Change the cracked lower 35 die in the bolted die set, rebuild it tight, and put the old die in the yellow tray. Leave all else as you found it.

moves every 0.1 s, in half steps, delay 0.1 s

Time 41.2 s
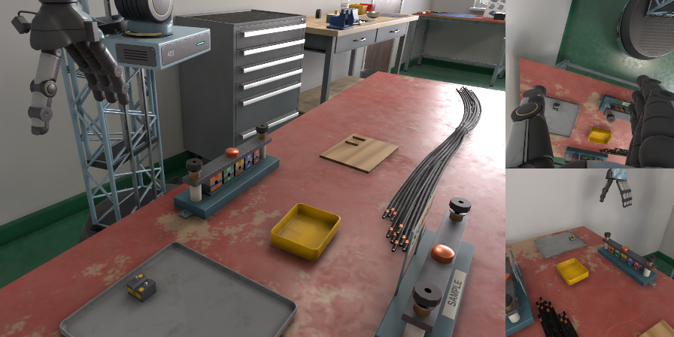C528 R418561422500600500534500594152t500408676i530590678m500590678r470590678e387423509

hold
R503500499500510500500t500503500i500497500m500497500r500497500
R509504501500526500500t500507500i500493500m500493500r500493500
R517506504500548500500t500510500i500490500m500490500r500490500
R521510504500572500500t500511500i500489500m500489500r500489500
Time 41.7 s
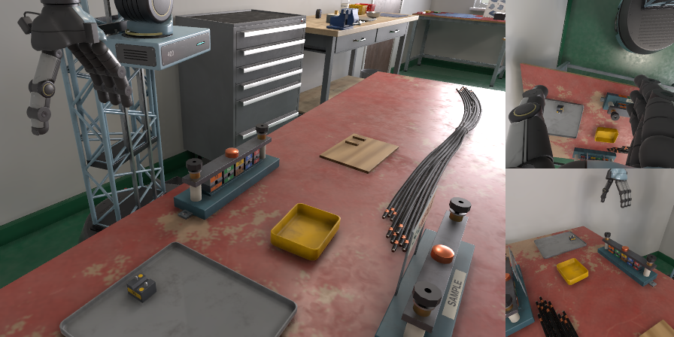C528 R419562422500600500547500588149t500412677i530585679m500585679r470585679e388423509

R527512503500584500500t500509499i500490499m500490499r500490499
R527512503500586500500t500508499i500490499m500490499r500490499
R527512503500586500500t500506500i500490500m500490500r500490500
R527510503498586499500t500506500i500489500m500489500r500489500
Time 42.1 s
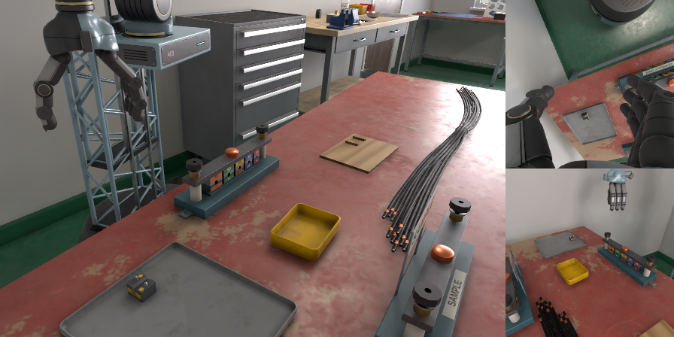C528 R425564423501600500590499543125t500423676i530571678m500571678r470571678e398422508

R527512503498586499500t500507500i500488500m500488500r500488500
R527512506501584498500t500508500i500488500m500488500r500488500
R527512506501584498500t500509499i500489500m500489500r500489500e535500497
R526512505500586500500t500509499i500489500m500489500r500489500e537500498
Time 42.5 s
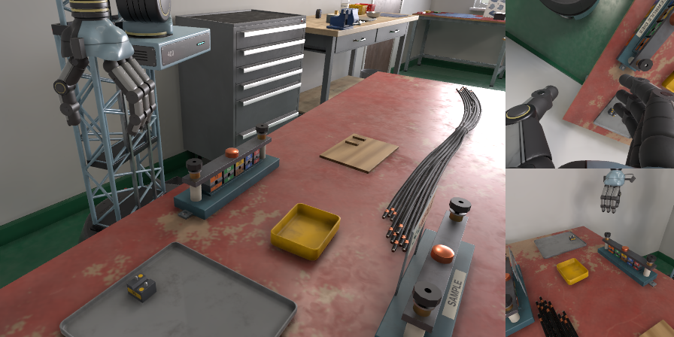C528 R431567424501600500598498480104t500431676i530558678m500558678r470558678e407421508

R526512505498586499500t500509500i500488500m500488500r500488500
R528512504498586499500t500510500i500488500m500488500r500488500
R527512503500586500500t500511500i500488500m500488500r500488500
R527512503500584500500t500511500i500495500m500495500r500495500
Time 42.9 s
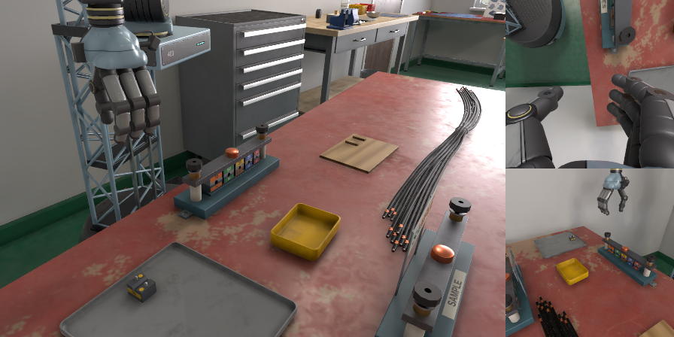C528 R437569424501600499565498424081t500441676i530545678m500545678r470545678e416421508

R527512503497584501500t500510500i500495500m500495500r500495500
R527510503497586501500t500510500i500496500m500496500r500496500
R528510504500586500500t500511500
R527512503500586500500t500501500i500499500m500499500r500499500
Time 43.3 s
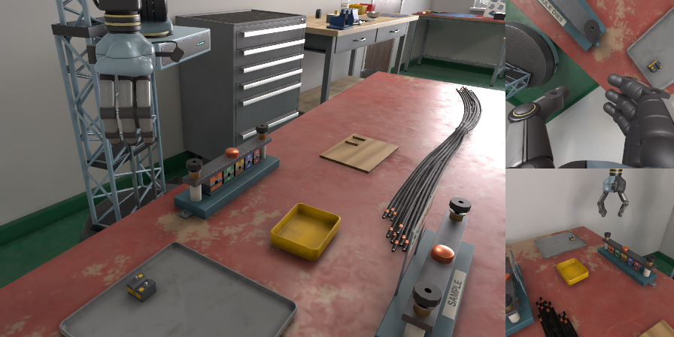C528 R443572425500600498505498400063t500452676i530538678m500538678r470538678e427422508

R527512503497586501500t500512498i500492499m500492499r500492499e545506501
R527512503497586501500t500502500i500499500m500499500r500499500e546508503
R526512505499586502500t500505500e551510502
R528512504500586500500e554512505
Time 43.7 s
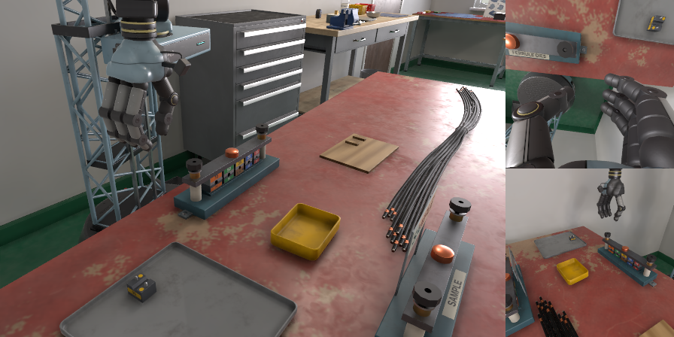C528 R448575426498600498443497418051t500460675i530534678m500534678r470534678e438424508

R528512504497588501500t500502500e556514506
R527512503497590501500e559516505
R527512503499590502500t500501500e559518505
R528512504500588500500
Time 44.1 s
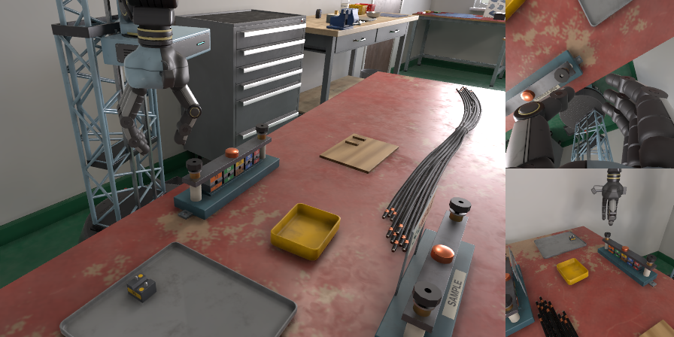C528 R454577427497600499404497472052t500461676i530536678m500536678r470536678e450427509

R528514504500590500500
R528512501499592502500
R529514503499592502500
R528514504499592502500
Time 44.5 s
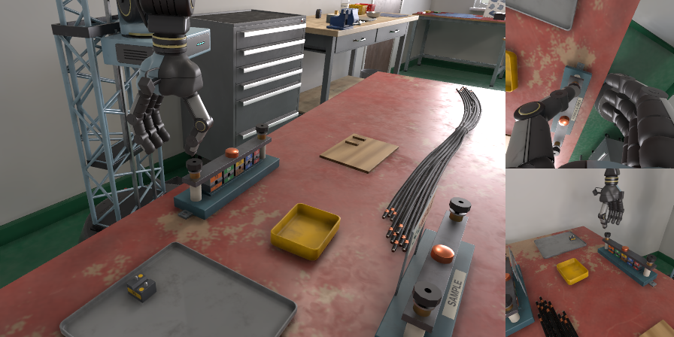C528 R461580427497600502408496540052t500461676i530536678m500536678r470536678e463432510

R527514506499594502500
R529512503500594500500
R527512503500590500500e544526505
R521510501500570500500
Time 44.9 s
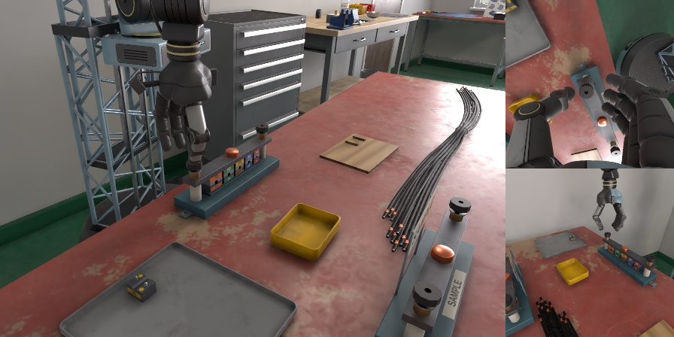C528 R467583428498600504457496590052t500461676i530536678m500536678r470536678e476438512

R513506502500548500500
R506504502500524500500
hold
hold
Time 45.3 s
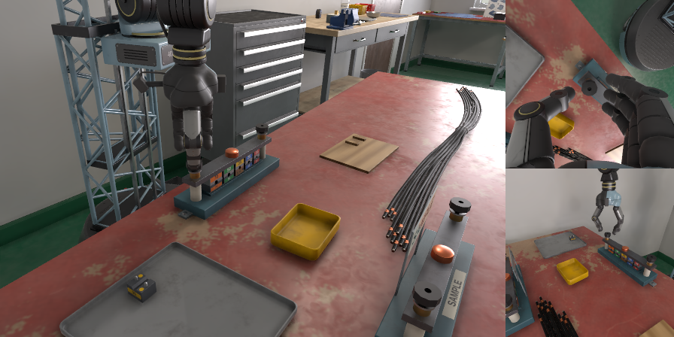C528 R470585428499600504487496599052t500461676i530536678m500536678r470536678e481441513

hold
hold
R500512500500506500500
R501524503500514500500t500501500i500498500m500498500r500498500
R501532503499516502500t500505500i500495500m500495500r500495500
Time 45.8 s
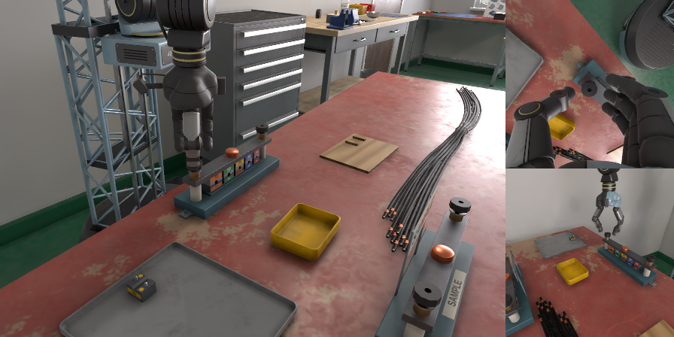C528 R469586429500600505490495599052t500461676i530536678m500536678r470536678e482442513

R499528502499514502500t500508500i500491500m500491500r500491500e522524495
R500516500500508500500t500511500i500489500m500489500r500489500e516516498
Rt500512500i500489500m500489500r500489500e507506500
Rt500504499i500498499m500498499r500498499
